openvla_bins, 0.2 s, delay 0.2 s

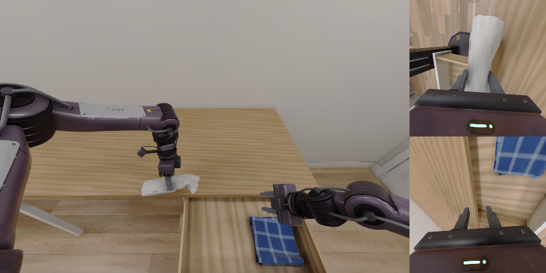R 215 232 547, -34 32 89, 0 94 -34, 38. L -133 181 607, 1 90 43, -2 -43 90, 45. Base. Head 0 45. Camera 1482, 0 -70 -71

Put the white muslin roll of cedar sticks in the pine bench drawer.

128 128 128 128 128 128 89 128 128 128 128 128 128 100 126 118 128 128 128
